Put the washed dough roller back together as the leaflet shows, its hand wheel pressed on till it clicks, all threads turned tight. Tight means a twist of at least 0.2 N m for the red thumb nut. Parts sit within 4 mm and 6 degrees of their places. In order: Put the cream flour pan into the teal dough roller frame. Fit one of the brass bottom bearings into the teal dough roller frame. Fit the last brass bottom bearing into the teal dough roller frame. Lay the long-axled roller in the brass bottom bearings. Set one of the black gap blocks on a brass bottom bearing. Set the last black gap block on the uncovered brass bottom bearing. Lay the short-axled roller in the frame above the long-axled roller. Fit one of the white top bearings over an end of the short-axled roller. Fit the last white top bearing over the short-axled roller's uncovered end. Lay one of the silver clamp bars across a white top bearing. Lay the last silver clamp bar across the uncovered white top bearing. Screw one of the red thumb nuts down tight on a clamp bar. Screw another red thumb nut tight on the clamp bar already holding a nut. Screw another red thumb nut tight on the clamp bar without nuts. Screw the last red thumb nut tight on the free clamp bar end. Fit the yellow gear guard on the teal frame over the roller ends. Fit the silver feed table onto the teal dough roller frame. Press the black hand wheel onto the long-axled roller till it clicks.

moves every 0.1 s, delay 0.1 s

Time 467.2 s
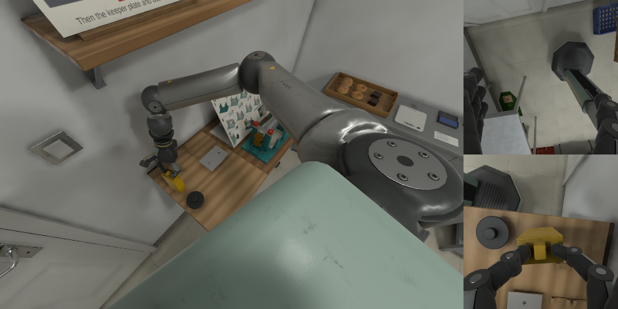C556 R435651327485596476412498547022t500479644i523603629m500519646r477602629e517561351 L369549211501600500580499559126t500576645i523426647m500426647r477426647e421481156 E464556

Rt500503501m500495500
Rt500504500m500495500
Rt500505500m500495500
Rt500505500m500499500
Rm500501500
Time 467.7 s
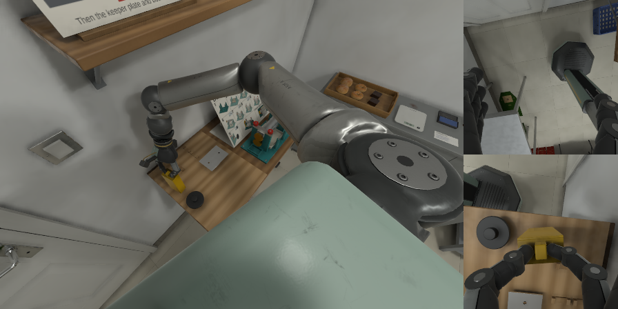C556 R435651327485596476412498547013t500483645i523603629m500514647r477603629e517561351 L369549211501600500580499559126t500576645i523426647m500426647r477426647e421481156 E464556

Rt500504500
Rt500499500m500498499
Rt500504498i500499501m500489496r500498502
Rt500509496i500495504m500480492r500495504
Rt500514494i500493506m500476489r500494505
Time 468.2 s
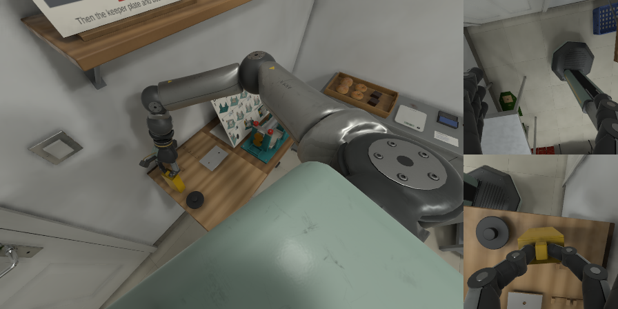C556 R435651327485596476412498547010t500486644i523602630m500513646r477601631e517561351 L369549211501600500580499559126t500576645i523426647m500426647r477426647e421481156 E464556

Rm500478490r500494505
Rt500513495i500494505m500479490r500494505
Ri500494505r500494505
Rt500512495i500493505r500493505
hold
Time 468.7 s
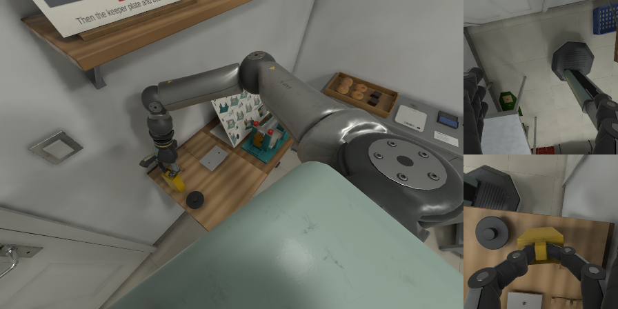C556 R435651327485596476412498547008t500486644i523593637m500512646r477593637e517561351 L369549211501600500580499559126t500576645i523426647m500426647r477426647e421481156 E464556

hold
Ri500497502r500497502
R504499500
R511488504
R520478509
R532480516500502500500t500511495m500481491e533487509
